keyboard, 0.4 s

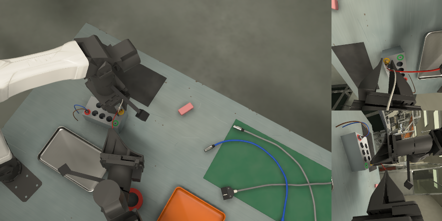R -140 839 255, 12 11 99, 1 -99 11, 0. L -125 897 335, 0 100 0, -77 0 -64, 22. Camera 962, 0 94 35, 100 0 0

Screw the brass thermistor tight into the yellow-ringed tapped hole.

L> a1 w1 q13 x14
